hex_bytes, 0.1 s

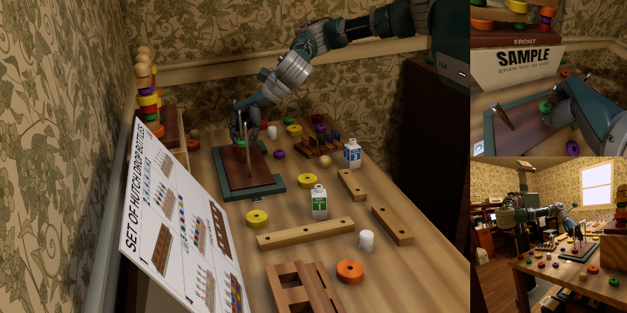R -30 487 1037, -25 91 -32, -81 -1 59, 17, tips 15 24 124, 15 67 125, 7 44 66, -10 42 59, -21 41 53. Base. Camera 572, -5 45 89, 100 10 0

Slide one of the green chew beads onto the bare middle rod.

7B07FE8B6800800800FC5800800800800800800800800800800800800800800800800800800
